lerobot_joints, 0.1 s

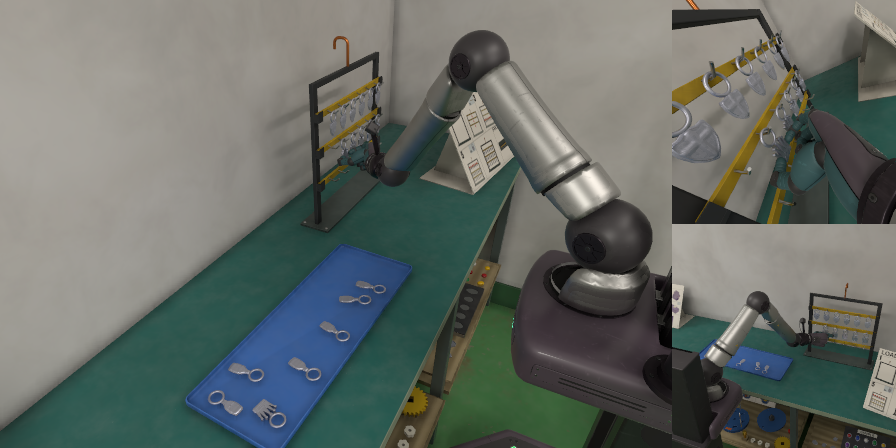R joints 25 53 -2 91 23 -41 64, 688 -343 959, 94 -6 -34, -6 -100 3, 16, tips 17 26 106, 17 68 108, 6 45 63, -10 43 56, -22 42 51. Torso joints 675. Base. Camera 148 719 1496, 40 -74 -54, -89 -46 -1
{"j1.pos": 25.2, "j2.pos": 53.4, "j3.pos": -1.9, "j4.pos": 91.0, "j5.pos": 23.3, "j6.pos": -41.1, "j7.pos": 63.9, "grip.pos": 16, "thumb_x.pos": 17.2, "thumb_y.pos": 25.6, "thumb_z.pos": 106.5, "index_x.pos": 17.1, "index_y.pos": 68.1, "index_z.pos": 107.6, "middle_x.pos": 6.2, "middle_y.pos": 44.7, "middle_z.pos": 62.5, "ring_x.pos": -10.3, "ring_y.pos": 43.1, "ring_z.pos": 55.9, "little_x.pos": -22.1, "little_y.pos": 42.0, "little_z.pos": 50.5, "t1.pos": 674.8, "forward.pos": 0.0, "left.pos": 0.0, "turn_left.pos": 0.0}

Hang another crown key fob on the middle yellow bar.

{"j1.pos": 25.2, "j2.pos": 54.0, "j3.pos": -1.8, "j4.pos": 90.8, "j5.pos": 23.2, "j6.pos": -41.4, "j7.pos": 64.1, "grip.pos": 1, "thumb_x.pos": 17.8, "thumb_y.pos": 35.9, "thumb_z.pos": 102.8, "index_x.pos": 19.4, "index_y.pos": 56.2, "index_z.pos": 101.9, "middle_x.pos": 6.2, "middle_y.pos": 44.7, "middle_z.pos": 62.4, "ring_x.pos": -10.4, "ring_y.pos": 43.3, "ring_z.pos": 55.8, "little_x.pos": -21.6, "little_y.pos": 41.6, "little_z.pos": 50.8, "t1.pos": 674.8, "forward.pos": -0.2, "left.pos": 0.2, "turn_left.pos": 0.0}
